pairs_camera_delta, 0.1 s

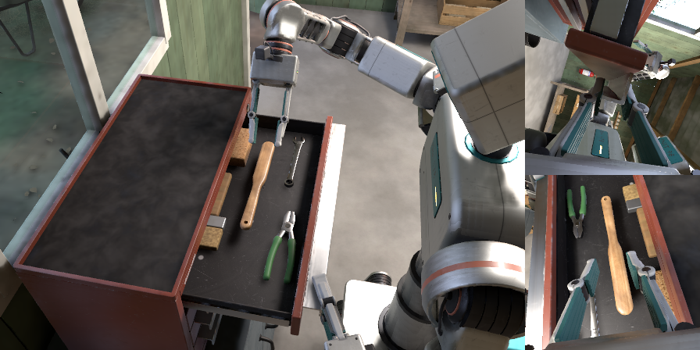R 7 -84 1065, -14 99 5, -98 -14 14, 44. L 107 208 875, -19 -67 72, -10 -71 -69, 26. Camera 1989, 0 -69 -72

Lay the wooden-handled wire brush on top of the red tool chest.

R: position x=-8 y=+10 z=+6 rotation rx=+0.4 ry=+0.0 rz=+0.3 | L: position x=+1 y=-2 z=-4 rotation rx=+0.9 ry=+1.6 rz=-0.8 grip=-26
